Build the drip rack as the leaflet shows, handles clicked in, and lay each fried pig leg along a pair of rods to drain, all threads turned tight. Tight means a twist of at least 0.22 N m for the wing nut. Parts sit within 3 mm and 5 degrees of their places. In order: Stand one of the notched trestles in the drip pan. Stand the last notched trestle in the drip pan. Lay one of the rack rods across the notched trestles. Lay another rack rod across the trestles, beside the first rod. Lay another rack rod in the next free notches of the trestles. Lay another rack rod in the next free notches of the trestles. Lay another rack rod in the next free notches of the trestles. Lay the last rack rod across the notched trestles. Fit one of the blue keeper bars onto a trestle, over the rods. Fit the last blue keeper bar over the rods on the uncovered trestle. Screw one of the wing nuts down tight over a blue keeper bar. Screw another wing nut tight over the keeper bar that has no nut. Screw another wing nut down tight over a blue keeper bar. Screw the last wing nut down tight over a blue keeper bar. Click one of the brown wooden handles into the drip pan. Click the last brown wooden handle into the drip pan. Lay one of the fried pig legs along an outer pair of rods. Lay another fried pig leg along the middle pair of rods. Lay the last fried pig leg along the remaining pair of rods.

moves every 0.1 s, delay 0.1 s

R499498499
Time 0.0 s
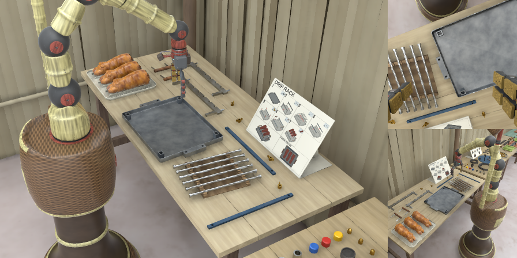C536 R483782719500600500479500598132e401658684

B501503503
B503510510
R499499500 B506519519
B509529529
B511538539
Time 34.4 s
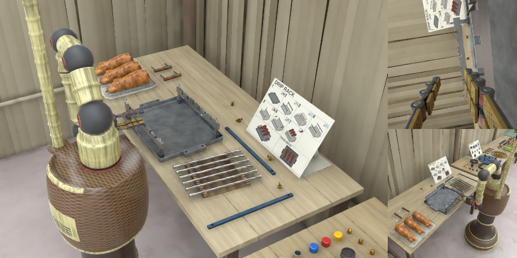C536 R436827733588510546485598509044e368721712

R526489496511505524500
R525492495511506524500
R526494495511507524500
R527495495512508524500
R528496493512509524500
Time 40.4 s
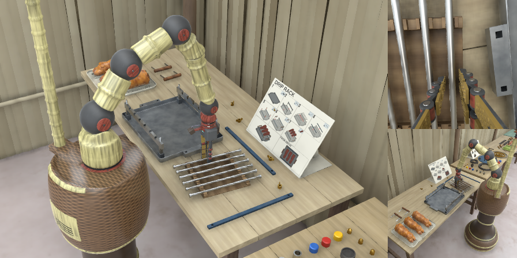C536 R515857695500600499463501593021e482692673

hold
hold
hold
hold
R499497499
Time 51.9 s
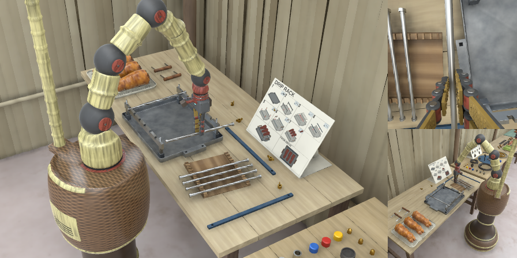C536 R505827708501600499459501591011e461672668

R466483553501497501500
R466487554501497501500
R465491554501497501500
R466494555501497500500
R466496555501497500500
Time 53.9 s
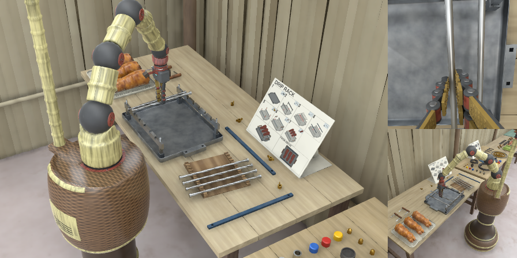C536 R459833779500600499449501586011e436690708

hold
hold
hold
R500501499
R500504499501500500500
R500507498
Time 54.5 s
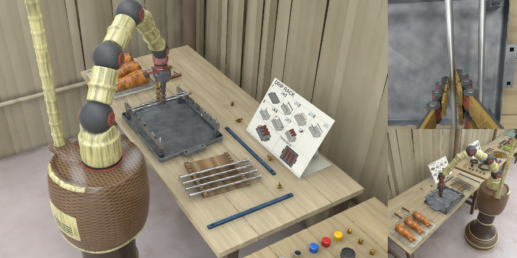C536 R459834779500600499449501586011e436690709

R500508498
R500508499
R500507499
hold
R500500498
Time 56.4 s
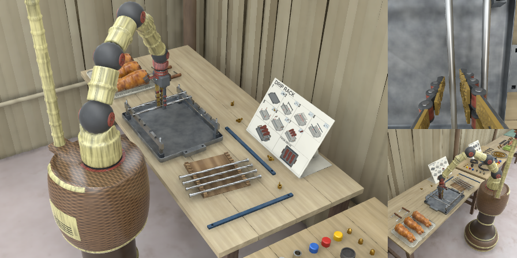C536 R459839779500600499449501586027e437693710

R517477471500501501500
R526485454
R531492446500502500500
R532494446500503499500
R531497446499503500500
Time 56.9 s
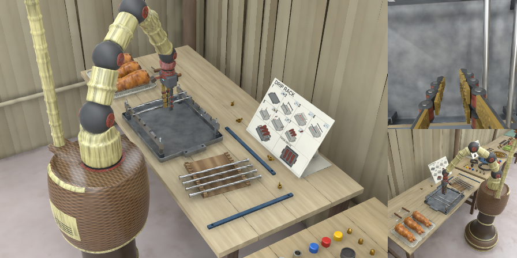C536 R470831761499600500450500587027e442683698

R531499446499502500500
R532500446499502499500
R532500445499503499500
R531501445499503500500
R531503445500502500500
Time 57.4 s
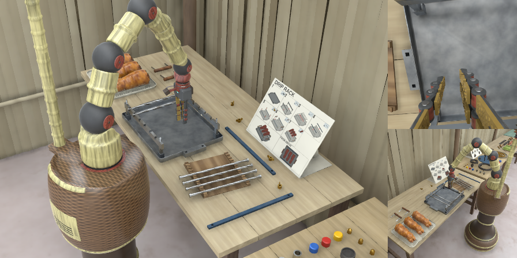C536 R488831732500600500455500589027e452677683

R531505445499502499500
R532505446499503499500
R532507446499503499500
R531509446499502499500
R530511448499502499500
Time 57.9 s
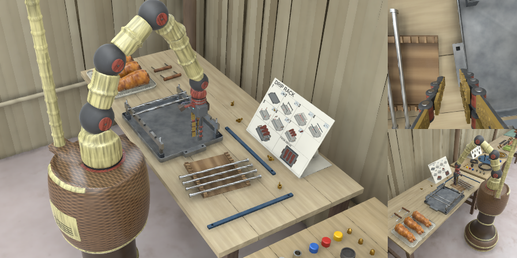C536 R505834703499600500460500591027e463676669

R528513451499502500500
R524516459499502499500
R519517467
R512518478
R507516488
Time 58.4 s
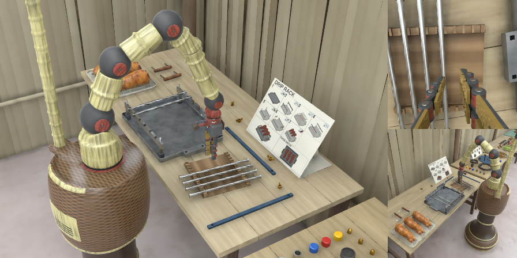C536 R520842679499600500463500593027e476681658

R502510495
R500502499
hold
R499498500500500500500
hold
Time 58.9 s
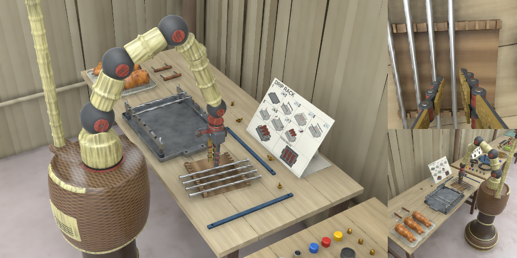C536 R522847676500600499463501593027e479685657

hold
hold
hold
R498498500
R497498501
hold
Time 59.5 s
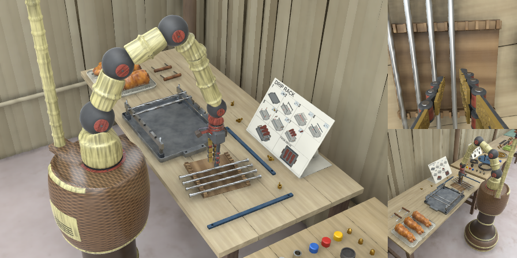C536 R522847676500600499463500593027e479685657

hold
hold
R500510500
R500521500
R499523500
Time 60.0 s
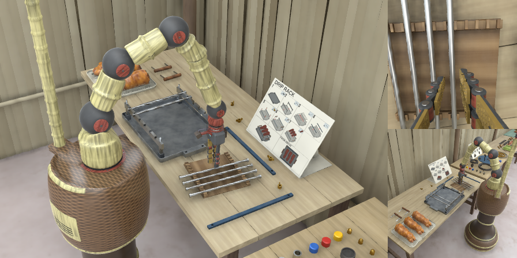C536 R522851676500600499463500593027e480686658

R500517500
R499509500
hold
hold
hold
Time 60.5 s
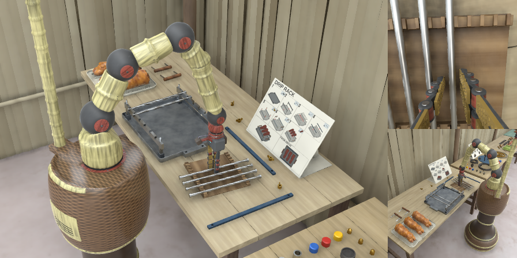C536 R522857676500600499463500593027e485693660

hold
R499498500500500500473
hold
hold
hold
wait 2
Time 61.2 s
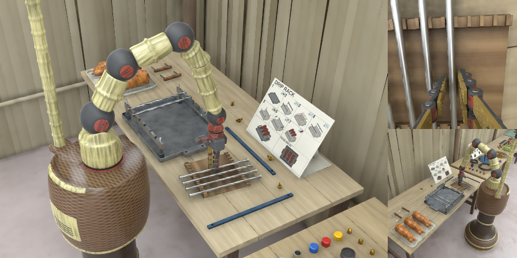C536 R522857676500600499463500593017e485693660

hold
hold
hold
hold
R499490500
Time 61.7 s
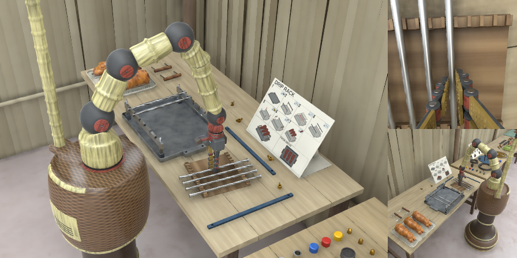C536 R522857676500600499463500593011e485693660

R499474501
R494458508
R487449520
R479452533499499500500
R473461544499497501500
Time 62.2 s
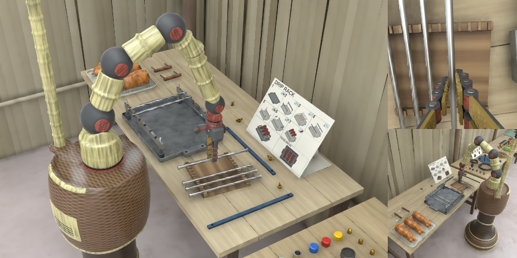C536 R520842680500600500463500593011e475681658

R469472551500497501500
R468479554501497501500
R466484555501497501500
R466488556501497501500
R465492556501497501500
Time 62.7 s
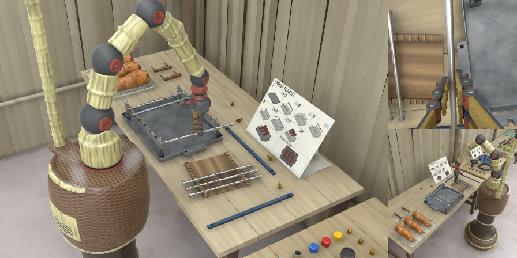C536 R503827707501600498458502591011e458673669

R465495556501497501500
R465498556501497501500
R466501557501497501500
R467503556501497500500
R467505554501497500500
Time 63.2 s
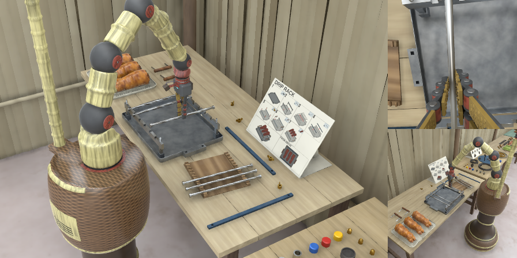C536 R484826738500600498453502588011e448675684

R469507549501497501500
R474509542
R480511532502499501500
R486512522
R492509512
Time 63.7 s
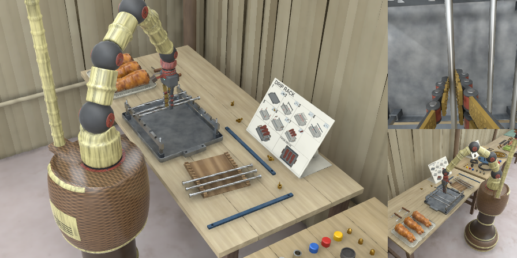C536 R468830763500600498449502586011e441684699

R497504504
Re502502510
R500498499500500500500
hold
hold
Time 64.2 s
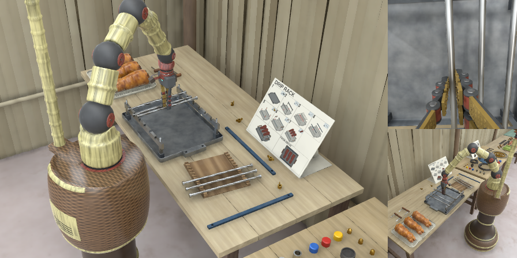C536 R466833766500600499449501586011e440686702

hold
R500498498
R501498497
R502497497
R501497498
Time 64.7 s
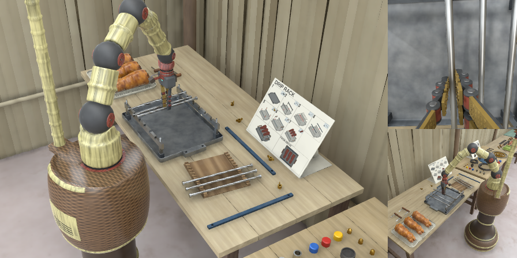C536 R466833766500600499449501586011e440686702

hold
hold
R499501499
R498504499
R499508499
R500509498
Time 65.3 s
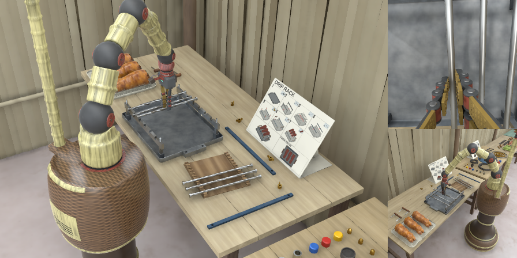C536 R466834766500600499449501586011e441687703

R500509498
R500507498
R500503498
hold
hold
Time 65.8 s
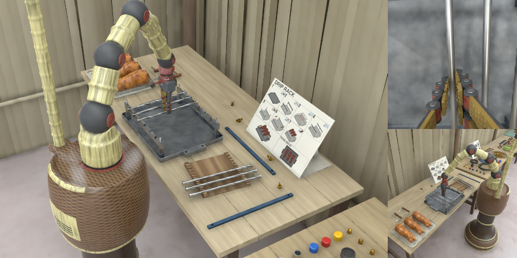C536 R466839766500600499449501586011e441689705

R500498499
R500498499500500500516
hold
hold
hold
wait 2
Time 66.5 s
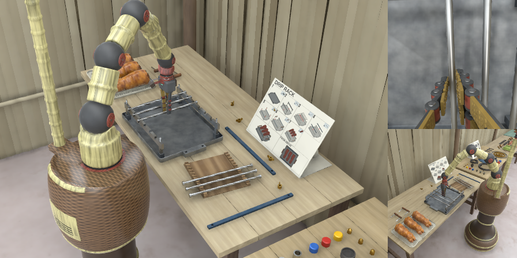C536 R466839766500600499449501586016e441689705

hold
hold
R500497498
R503487494
R507477487
R516477472
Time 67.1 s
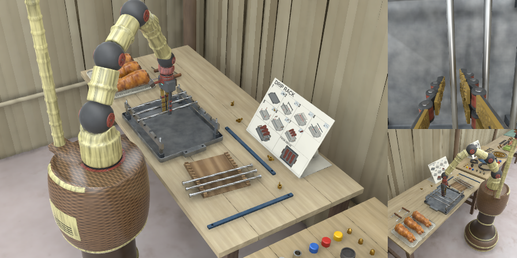C536 R467838765500600499449501586027e441688703

R524485456500501500500
R529492448500502500500
R530495447500503500500
R530497447500503500500
R530498447
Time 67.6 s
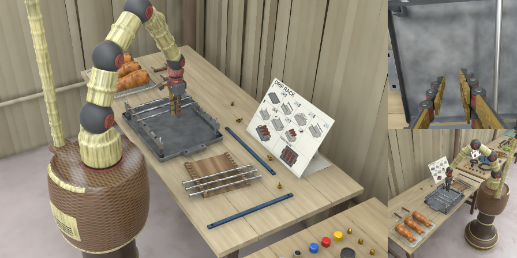C536 R480831743499600500451500587027e447678689

R530499447499502499500
R529500447499503499500
R529502447499503500500
R530503447499503500500
R531504447499503499500
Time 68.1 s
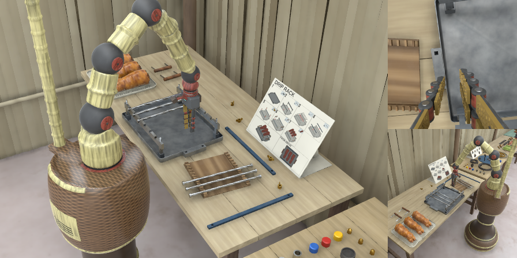C536 R496831715499600500456499590027e457675674

R530505446499502499500
R530507447499502499500
R530509448499503499500
R528511450
R526513453499502499500
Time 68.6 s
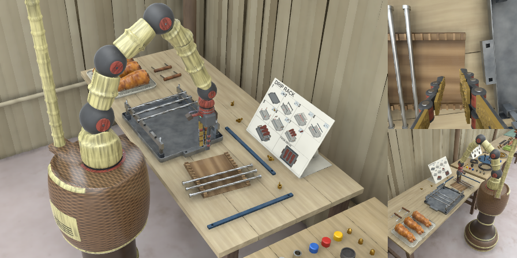C536 R514835687499600500460500592027e468676660

R522516461
R517517469499501499500
R511517480
R506516489
R503509495
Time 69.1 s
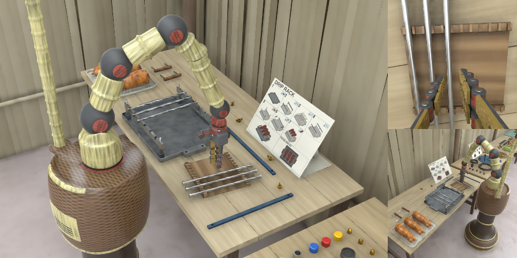C536 R525844668499600500463500593027e480683651

hold
hold
hold
hold
R499499500
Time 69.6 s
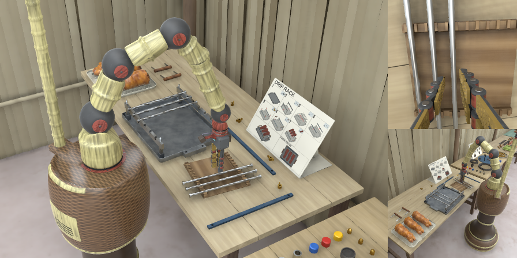C536 R526847666500600499463501593027e481685651

R498499501
R498499502
R498499501
hold
hold
hold
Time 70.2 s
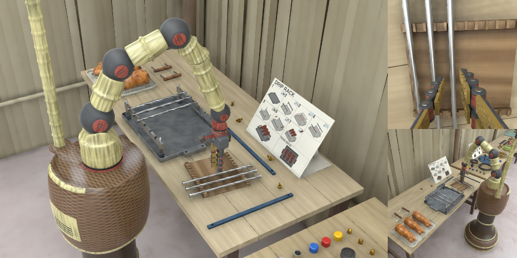C536 R526847667500600499463501593027e481685651

R500510500
R501521501
R500523501
R500517500500500500500
R498509499
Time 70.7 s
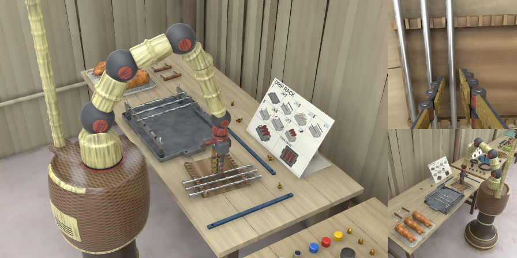C536 R526856667499600499463501593027e486691653

hold
hold
R499498500
R499498500500500500473
hold
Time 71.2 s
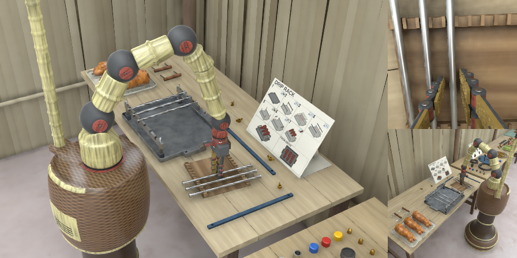C536 R526858667500600499463501593027e487693653

R499498500
hold
hold
hold
hold
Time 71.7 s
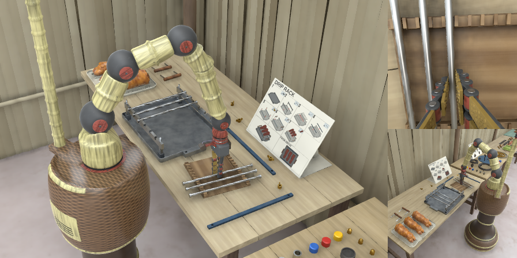C536 R526857667500600499463501593011e487693653

hold
hold
hold
R499496500
R499483501
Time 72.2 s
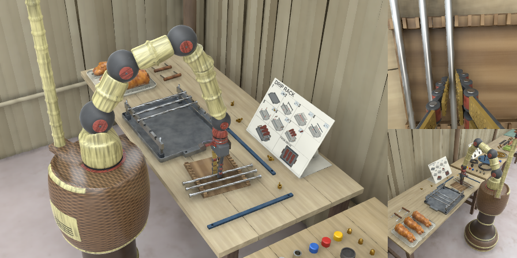C536 R526857667500600499463501593011e487693653

R498467503
R492453513
R484449524500499500500
R478455537499498500500
R473466546500497501500
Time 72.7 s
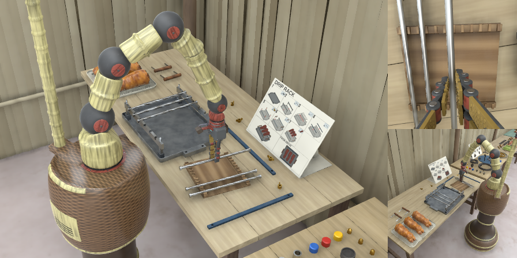C536 R522837674501600499462501592011e475680653

R470475552500497501500
R469481554501497501500
R467486554501497501500
R467490555501497501500
R467494555501497501500
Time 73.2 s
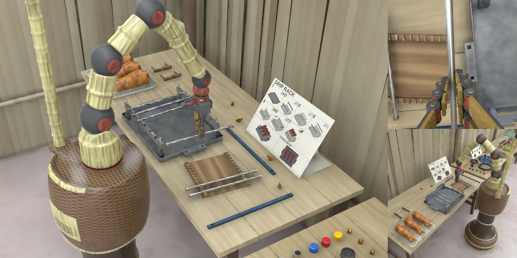C536 R505827702500600498457502590011e460672665

R467497556501497501500
R467499556501497501500
R467501555501496501500
R468504554501496500500
R469506551501497500500
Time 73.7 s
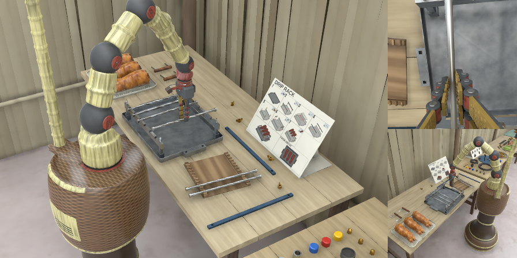C536 R487826733500600498451502587011e450674680

R473508544
R478509536502499501500
R484511526
R490511517
R495507508
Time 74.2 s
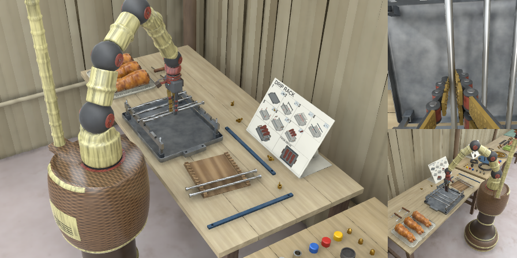C536 R474832753500600498449501586011e444681693

hold
hold
hold
hold
hold
hold
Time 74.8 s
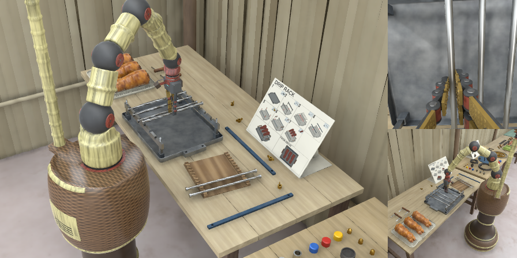C536 R474833754500600499449501586011e444683695

R501498498
hold
hold
hold
R500501500
R499504500
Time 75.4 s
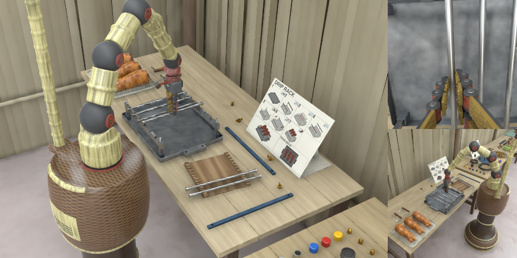C536 R474833754500600499449501586011e444683695

R499508499
R500509499
R500508498
R500507498
hold
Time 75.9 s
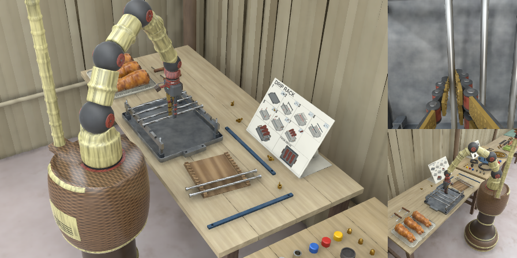C536 R474838754500600499449501586011e445686698

R500500499
hold
hold
R500498498500500500516
hold
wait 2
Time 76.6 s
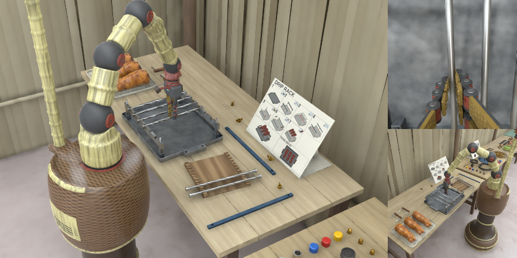C536 R474840754500600499449501586011e446687698

hold
hold
hold
hold
R500496498
R503486493
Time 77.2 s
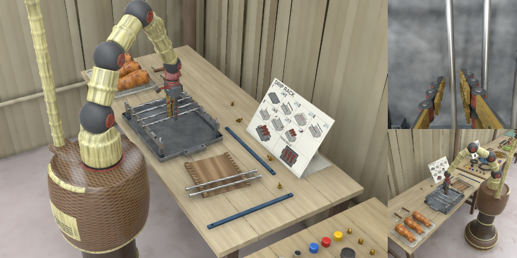C536 R474840754500600499449501586027e446687698

R508476485
R518477468
R526485451500502500500
R531492443500503500500
R531496443500503500500
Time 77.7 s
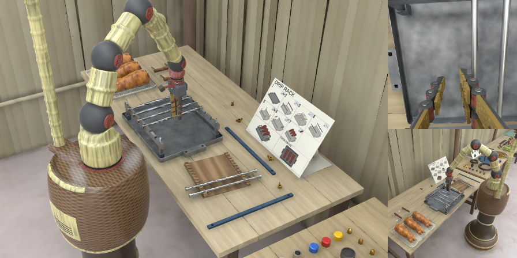C536 R481831741500600499450500587027e448679688

R531498443499503500500
R531499443499503500500
R531501443499502499500
R531502442499502499500
R532503442499503499500
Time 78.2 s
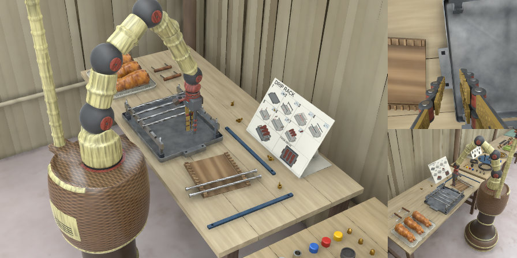C536 R499831711499600500455500589027e457675671

R531505442499503500500
R531507443499503500500
R531509444499503499500
R530511445499503499500
R528513448499503499500
